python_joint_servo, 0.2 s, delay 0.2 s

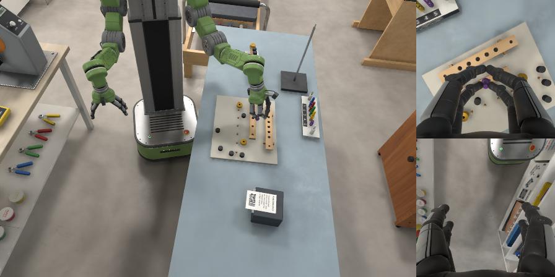R joints 11 -29 69 74 119 149 18, 422 -264 62, 0 0 -100, 0 100 0, 126, tips 18 -74 147, 18 74 147, -18 74 147, -18 -74 147. L joints 19 2 56 56 132 118 -106, 580 412 111, 25 25 -94, 71 -70 0, 0, tips 18 7 146, 18 -6 146, -18 -11 147, -18 12 147. Torso joints 694. Base. Camera 1382 -35 1143, -56 15 -82, 18 98 5
right.servo_j([0.193, -0.513, 1.204, 1.287, 2.074, 2.606, 0.310])
right.gripper.move(0.126)
right.move_thumb(0.018, -0.074, 0.147)
right.move_index(0.018, 0.074, 0.147)
right.move_middle(-0.018, 0.074, 0.147)
right.move_ring(-0.018, -0.074, 0.147)
left.servo_j([0.338, 0.040, 0.982, 0.973, 2.301, 2.052, -1.849])
left.gripper.move(0.000)
left.move_thumb(0.018, 0.007, 0.146)
left.move_index(0.018, -0.006, 0.146)
left.move_middle(-0.018, -0.011, 0.147)
left.move_ring(-0.018, 0.012, 0.147)
torso.move(0.694)
base.move(0.000, 0.000, 0.000)

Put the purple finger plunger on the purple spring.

left.servo_j([0.479, 0.183, 0.940, 0.875, 2.254, 2.084, -1.776])
left.move_thumb(0.018, 0.005, 0.145)
left.move_index(0.018, -0.003, 0.144)
left.move_middle(-0.018, -0.004, 0.145)
left.move_ring(-0.018, 0.005, 0.145)
